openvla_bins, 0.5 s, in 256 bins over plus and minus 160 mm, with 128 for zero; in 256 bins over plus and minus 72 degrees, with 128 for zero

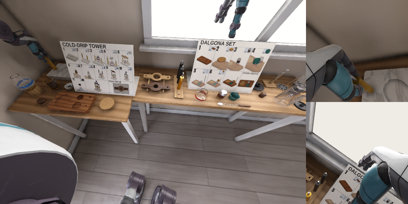R 294 -313 414, -1 55 83, 1 -83 55, 119, tips 21 -14 152, 30 130 154, 6 130 155. L -759 -309 714, -1 56 83, 38 77 -52, 7, tips 21 -38 153, 24 -76 155, 9 -56 79. Base. Camera 555, 0 -55 -83

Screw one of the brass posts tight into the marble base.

128 128 128 128 128 128 255 128 128 128 128 128 128 128 128 128 129 128 128 128 157 173 0 129 126 127 129 131 127 128 128 128 128 128 128
